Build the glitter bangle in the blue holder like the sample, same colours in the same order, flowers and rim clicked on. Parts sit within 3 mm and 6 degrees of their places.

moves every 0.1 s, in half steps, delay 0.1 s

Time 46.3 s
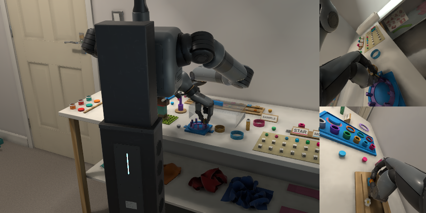C523 R545680704500600500456500590002t516532608i525556610m506545564r486543557e586615601 L549670609510600500404509528000t516466624i524446625m506455564r486457556e446606662

R563478488500492500500i499491495 L494518496497522499500
R585488485501490502500t502509496i499492495 L496510493500530500500
R589496481501488502500 L493506492501532502500
R571504485500490500500t502508496 L491500492500534500500
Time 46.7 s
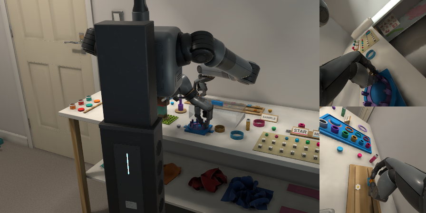C523 R557675702500600500452500588002t517532608i525556610m506545564r486543556e592610597 L549674608510599497410511542000t516466624i524446625m506455564r486457556e449600663

R546508491500494500500 L490500495500536500500
R520506496i499493496 L488500496498534501500
Rt501508496 L490500495499534503500
L490500495501534502500
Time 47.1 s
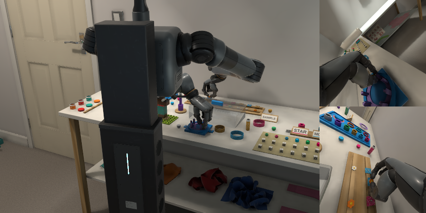C523 R568676700500600500447499585002t517532608i525556610m506545564r486543556e595607595 L547674606509599494424511564000t516466624i524446625m506455564r486457556e459583665

L491502497500534500500
R500500500 L489500499500532500500
L490500501501528502500
L492500501501518502500
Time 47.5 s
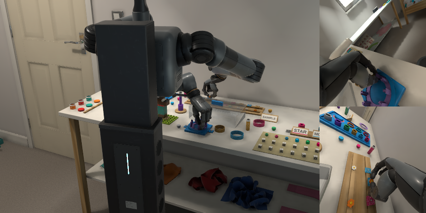C523 R568676699500600500447500585002t517532608i525556610m506545564r486543556e595607595 L545674605508599492443511581000t517466624i524446625m506455564r486457556e479559654

hold
Li499512495
hold
hold
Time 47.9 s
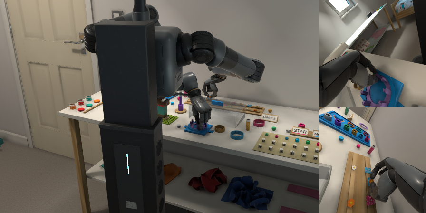C523 R568676700500600500447500585002t517532608i525556610m506545564r486543556e595607595 L544673605507599492449510586000t517465624i524445625m506455564r486457556e484555649

R500508500501496497500
R500518500504492494500
R498518501
R498514501
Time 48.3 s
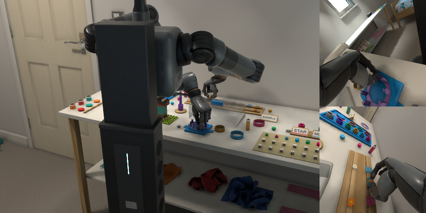C523 R568678700502600502445499583002t517532608i525556610m506545564r486543556e595608595 L544674605506599492449510586000t517465624i524445625m506455564r486457556e484555649

hold
hold
R499502498
hold
R500502500
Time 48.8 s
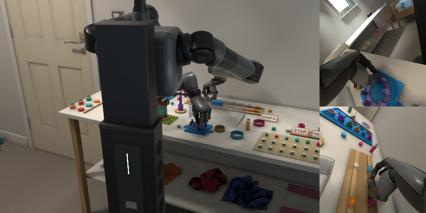C523 R568680700502600502444499583002t517532608i525556610m506545564r486543556e594609595 L544674605506599492449510586000t517465624i524445625m506455564r486457556e484555649

hold
Rt501506498i500495497
Rt500502499i500498499
Rt500499500i500501500
Rt500498500i500502500
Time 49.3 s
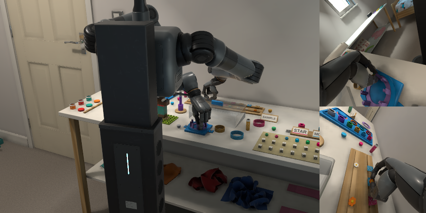C523 R568680700502600502444499583002t517532608i525556609m506545564r486543556e594609595 L544674605506599492449510586000t517465624i524445625m506455564r486457556e484555649

Rt500497500i500503500
Rt500497500i500503500
Rt500495500i500507500m500499503r500499503
Ri501507500m500499507r500498506
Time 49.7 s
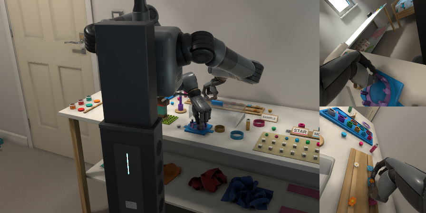C523 R568680699502600502444499583006t517529608i525559609m506545564r486543556e594609595 L544674605506599492449510586000t517465624i524445625m506455564r486457556e484555649

Rt501498500m500498507r500497507
Rm500500506r500499506
Rm500500505r500500504
Rr500500503
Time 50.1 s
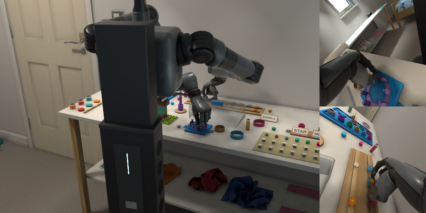C523 R568680700502600502444499583012t517526608i526566609m506543571r487540563e594609595 L544674605506599492449510586000t517465624i524445625m506455564r486457556e484555649

Rr500500502
R500492500500508500500
R500488500500518500500
R501492497500526500500
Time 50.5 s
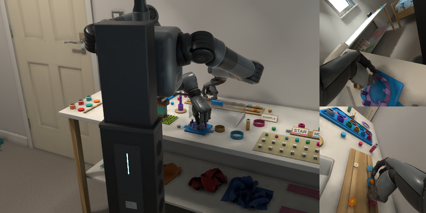C523 R568679700502600502446499584012t517526608i526566609m506543575r487540566e594609595 L544674605506599492449510586000t517465624i524445625m506455564r486457556e484555649

R501498497500532500500
R502500499501536502500
R502500499501536502500
R502500499500536500500
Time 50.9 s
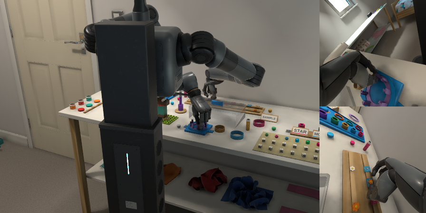C523 R568678699502600502467499594012t517526608i526566609m506543575r487540566e594611591 L544674605506599492449510586000t517465624i524445625m506455564r486457556e484555649

R499500498500536500500
R501500497501536502500
R501500497501536502500
R502500499500536500500e487520498
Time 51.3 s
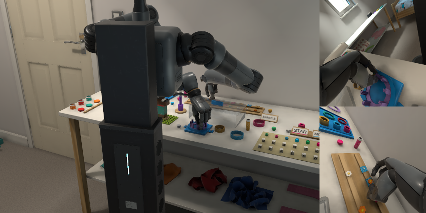C523 R569678699502600501494499600012t517526608i526566609m506543575r487540566e591617588 L544674605506599492449510586000t517465624i524445625m506455564r486457556e484555649

R499500498498536501500
R501500497498536501500
R502500499500536500500
R502500499500534500500
